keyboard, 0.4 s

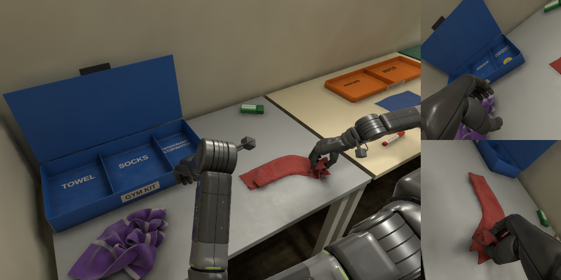R 381 749 739, 0 100 0, -92 0 38, 4, tips 17 43 122, 21 61 125, 5 62 125, -12 58 122, -28 60 109. L -44 585 516, 0 100 1, 55 0 -84, 51, tips 15 -14 124, 21 -80 125, 4 -80 126, -12 -81 121, -28 -83 109. Base. Camera 777, -2 64 77, 100 3 0

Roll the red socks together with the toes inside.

R> a10 r33 w3 x4 thumb 0 1 0
